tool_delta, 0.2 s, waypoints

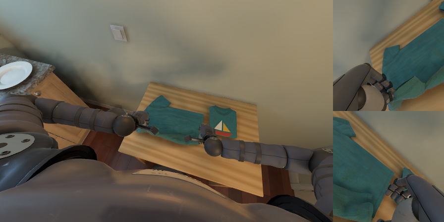R 193 688 223, 0 100 0, 22 0 97, 50, tips 15 14 124, 22 79 125, 4 80 125, -13 80 122, -27 82 109. L -112 603 249, -2 100 -8, -22 -9 -97, 0, tips 16 -48 121, 22 -55 125, 5 -49 123, -12 -48 122, -27 -50 109. Camera 1565, 0 87 49, 100 0 0

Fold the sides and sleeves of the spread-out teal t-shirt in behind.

R511512514499500500500t500500501i500500500m500500500r500500500l500500500 L500500500500499500500t505471482i497523489m500506497r500500500l500499500
